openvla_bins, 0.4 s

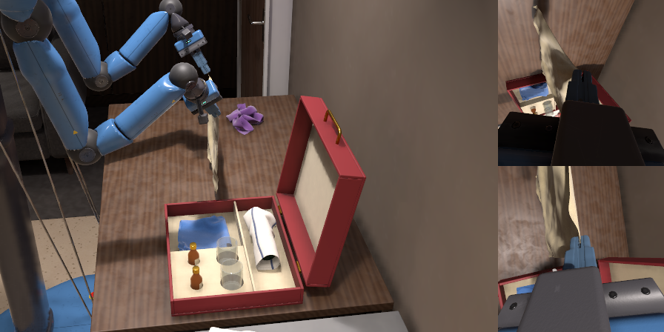R -100 -162 1853, 32 32 89, 87 -47 -14, 2. L -143 -319 2085, 49 84 24, 87 -47 -14, 1. Base. Camera 1172, 1 -85 -53

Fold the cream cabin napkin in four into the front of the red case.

156 140 147 126 123 138 12 156 140 147 125 123 136 0 128 128 128
